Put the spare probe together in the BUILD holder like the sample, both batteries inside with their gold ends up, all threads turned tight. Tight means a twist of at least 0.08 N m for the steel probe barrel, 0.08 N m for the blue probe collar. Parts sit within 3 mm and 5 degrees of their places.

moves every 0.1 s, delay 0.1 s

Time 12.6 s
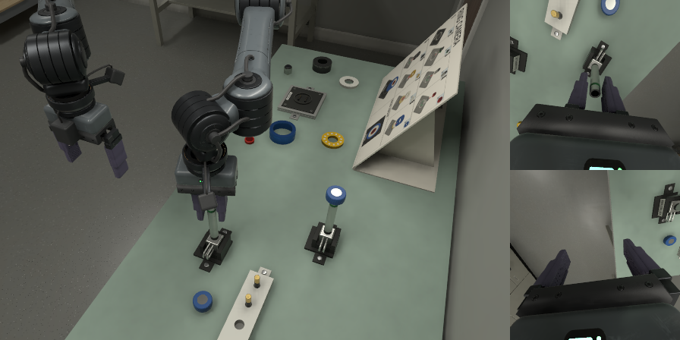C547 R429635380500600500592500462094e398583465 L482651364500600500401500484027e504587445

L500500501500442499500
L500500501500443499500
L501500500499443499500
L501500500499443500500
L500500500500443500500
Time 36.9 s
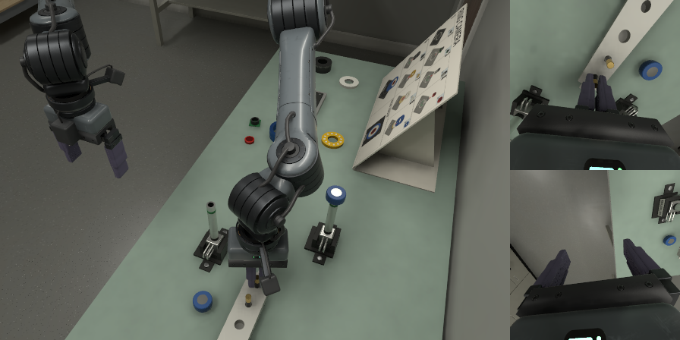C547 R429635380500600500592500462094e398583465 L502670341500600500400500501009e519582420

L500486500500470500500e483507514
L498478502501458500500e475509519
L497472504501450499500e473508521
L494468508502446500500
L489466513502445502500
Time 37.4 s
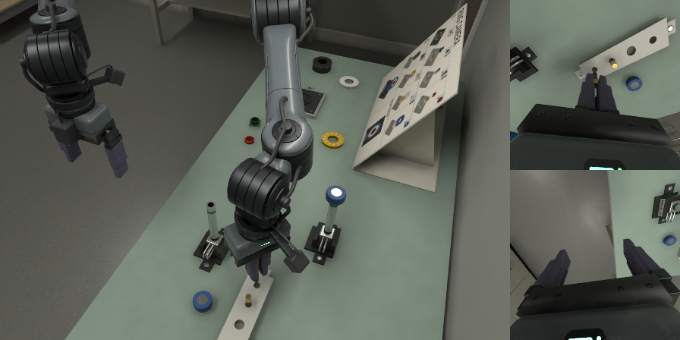C547 R429635380500600500592500462094e398583465 L501659342499600500424500435009e506586430

L485468516502445504500
L484470518502445506500
L481471520502445506500
L480473522500445506500
L479477523498445506500
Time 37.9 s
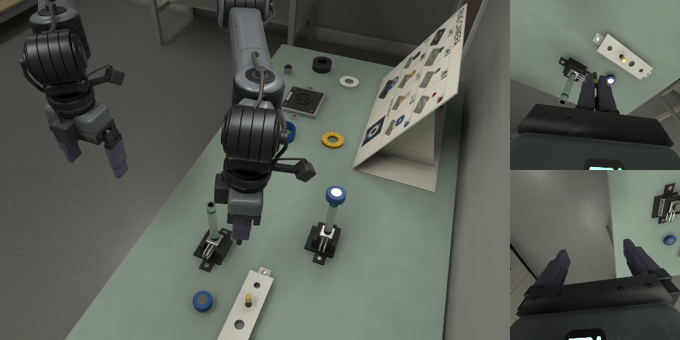C547 R429635380500600500592500462094e398583465 L493642352490599497520499402009e493587446

L479480523497445506500
L481484520496445505500
L485488517495447504500
L489493513495455503500
L493497509496465502500
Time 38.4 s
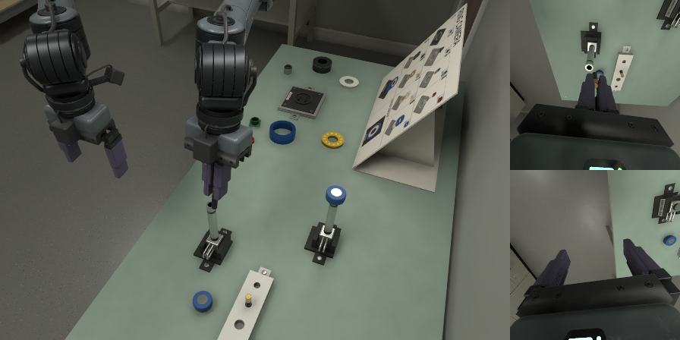C547 R429635381500600500592500462094e398583465 L483633364493597478594499467009e509585463

L496500505498481501500
L499501502500494500500
L499500501
hold
L500500500
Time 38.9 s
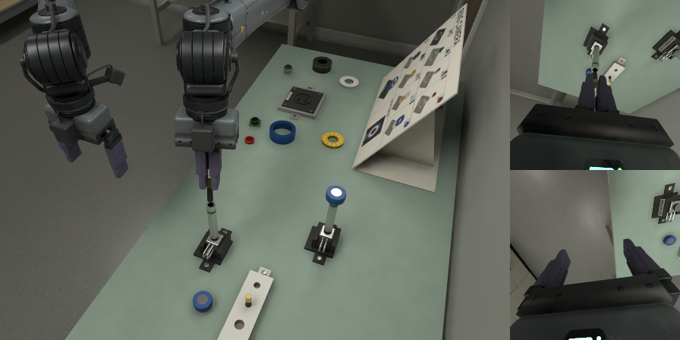C547 R429635380500600500592500462094e398583465 L482632366498597475600500491009e518584460

L500503500
L500505499
L499505499
L499505499
L500505500
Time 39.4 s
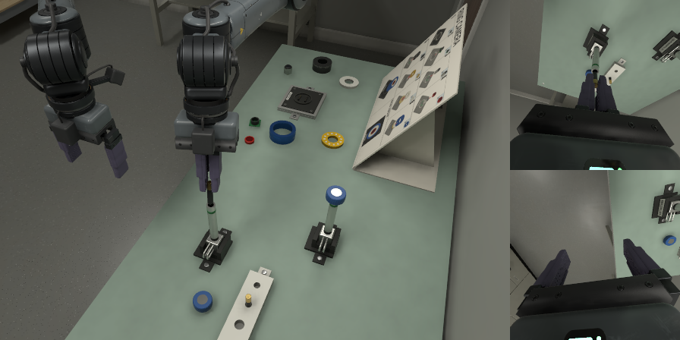C547 R429635380500600500592500462094e398583465 L481634365498597475600500491009e516584461

L500505501
L500504501
L501502501
L501501501501500500500
L500501499505500500500
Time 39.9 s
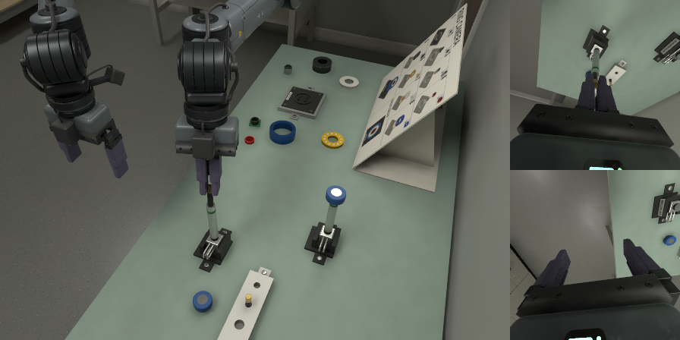C547 R429635380500600500592500462094e398583465 L482636366498597475600500491009e514584462

L499501497508500500500
L500501496509500499500
L500503498509500499500
L500503498509500499500e497503478
L499503498508500500500
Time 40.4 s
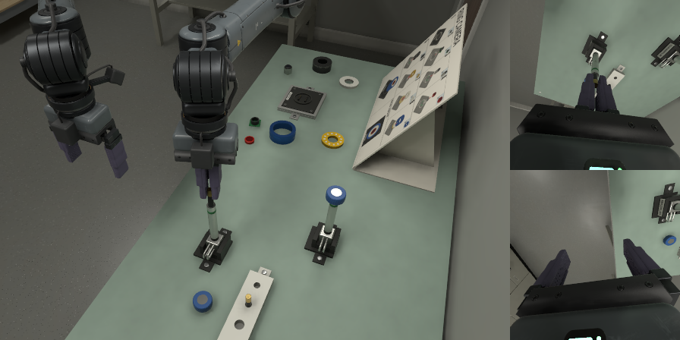C547 R429635380500600500592500462094e398583465 L482638365499599490600500491009e513586451

L500503497507500500500
L500504499506500499500
L499505499
L500505499501500500500
L500506500
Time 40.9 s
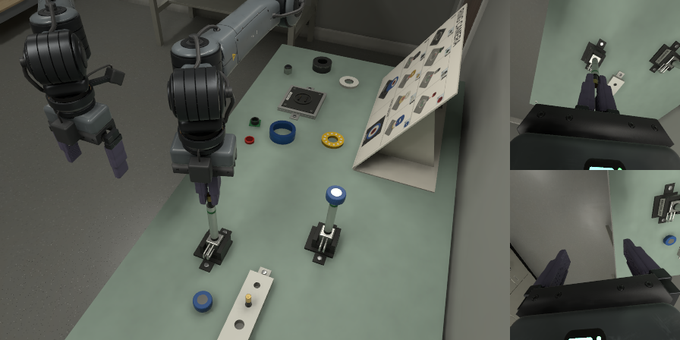C547 R429635380500600500592500462094e398583465 L481640364500600500600500491009e511587447

L500505500
L500505500
L500505500500500500518
L500504500
L500502500
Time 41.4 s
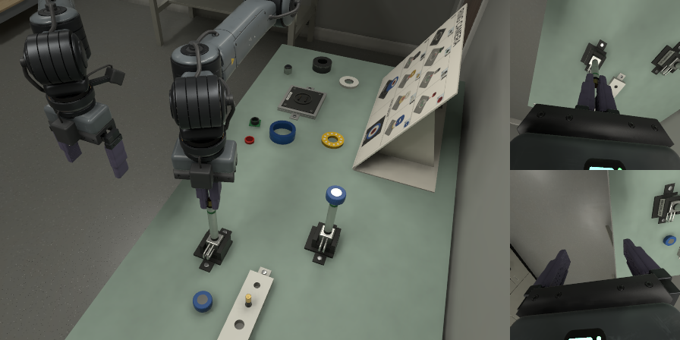C547 R429635380500600500592500462094e398583465 L481643364500600500600500491009e509587447

hold
hold
hold
hold
hold
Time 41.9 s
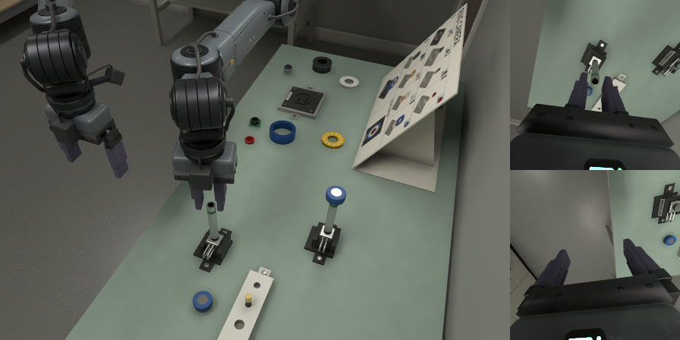C547 R429635380500600500592500462094e398583465 L481643364500600500600500491027e509587447

hold
L503496494
L507494487500499500500
L515499473
L522508461500499500500
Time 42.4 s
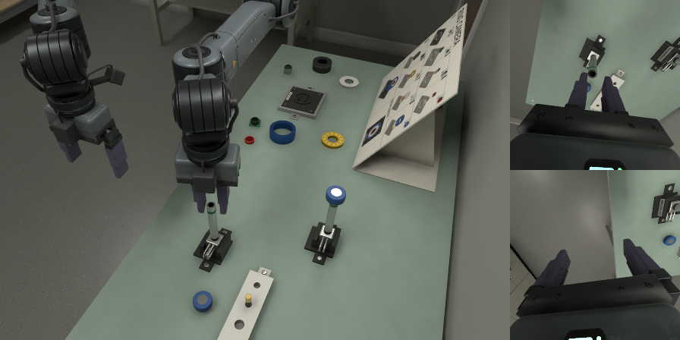C547 R429635381500600500592500462094e398583465 L485642357500600500600500492027e507587443

L524517454500499500500
L524525454500498500500
L522533460
L519537468499499499500
L511534481499499499500
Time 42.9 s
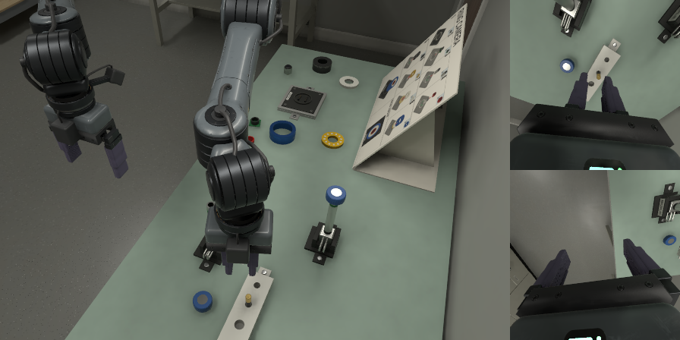C547 R429635380500600500592500462094e398583465 L496655336500600501600500494027e498585425

L504526492499499500500
L501515498
hold
hold
hold
L500506500
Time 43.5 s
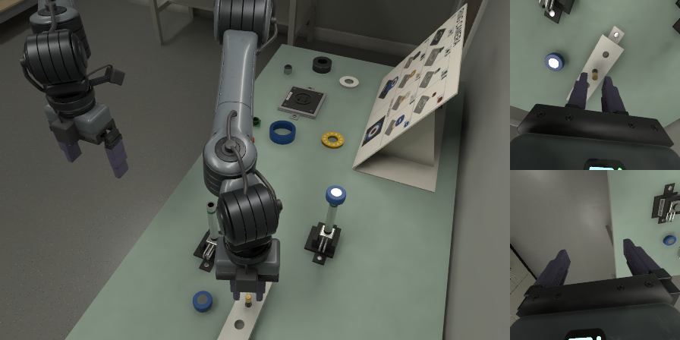C547 R429635380500600500592500462094e398583465 L498664332500600500600500496027e495583418

L500511500
L500512500
L500511500500500500473
L500508500
hold
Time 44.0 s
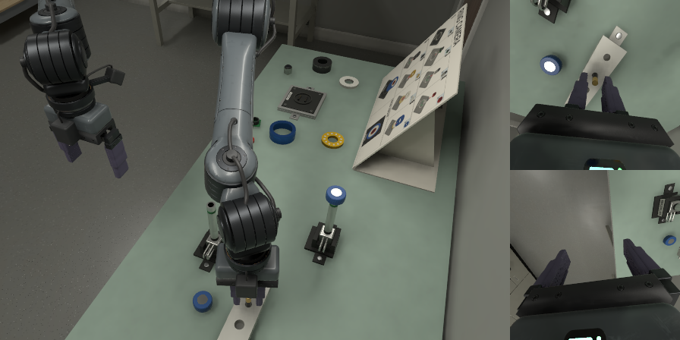C547 R429635380500600500592500462094e398583465 L498670332500600500600500496027e495582415

hold
hold
hold
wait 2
L500485501
L499469503500501500500
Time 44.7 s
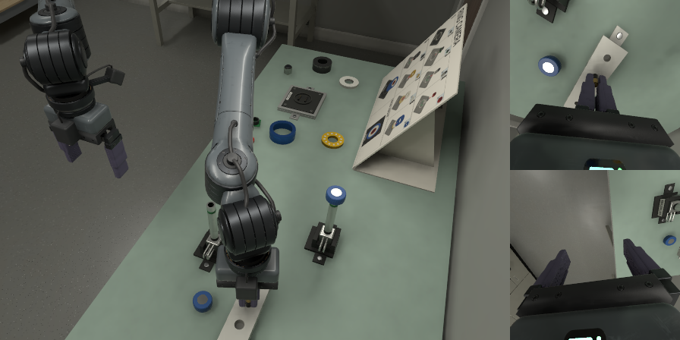C547 R429635380500600500592500462094e398583465 L498669332500600500600500496009e495583417

L495456513
L489448525500501500500
L482450536497501500500
L478456542493502500500
L475463547489502501500
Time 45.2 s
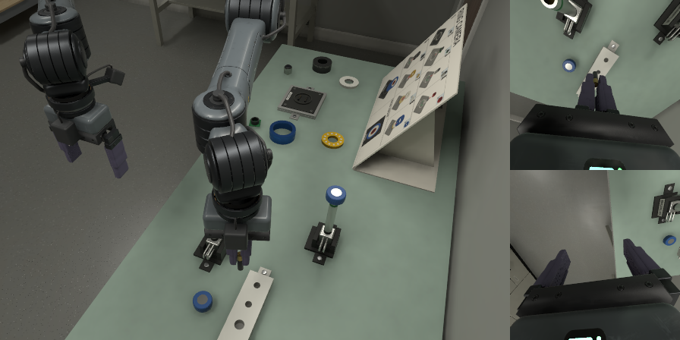C547 R429635380500600500592500462094e398583465 L494646342500600497600500494009e502586432

L476471547487501501500
L479481539488501502500
L485490528490501502500
L491496515
hold
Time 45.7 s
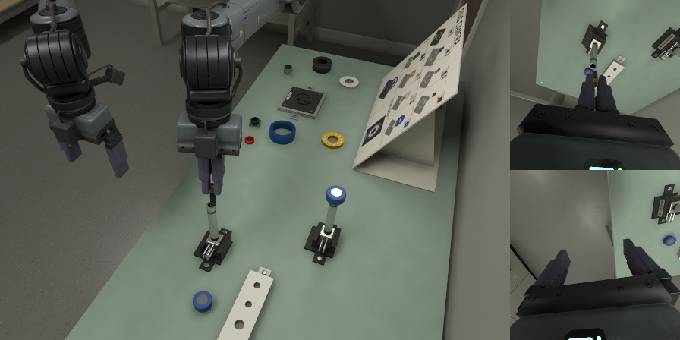C547 R429635381500600500592500462094e398583465 L482632364498597476600500491009e516585459

hold
hold
hold
hold
hold
L501501500
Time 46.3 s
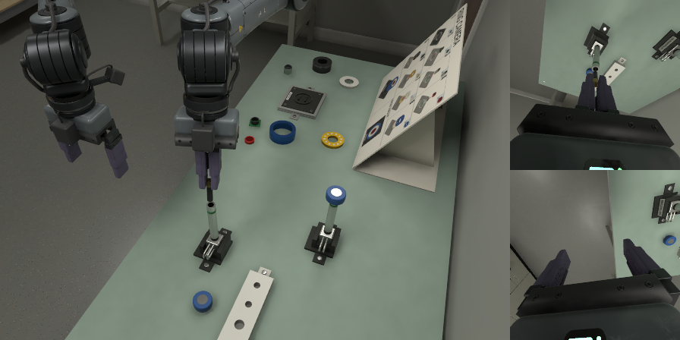C547 R429635380500600500592500462094e398583465 L482632365497597475600500492009e517584460

hold
hold
hold
L500501500
L500503500
L500505500499500500500
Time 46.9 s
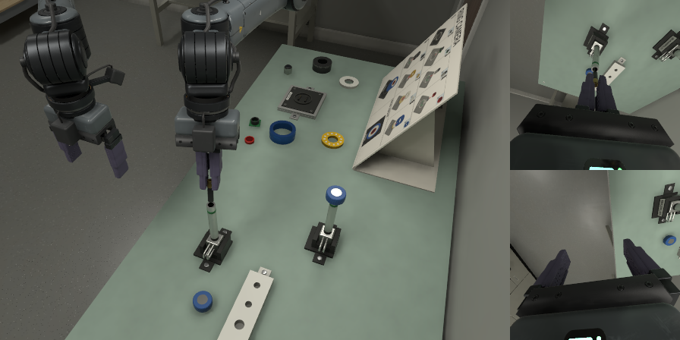C547 R429635380500600500592500462094e398583465 L482633365497597475600500491009e516584461

L499506500
L500505500
L501504500
L500503501
L499502501501501499500
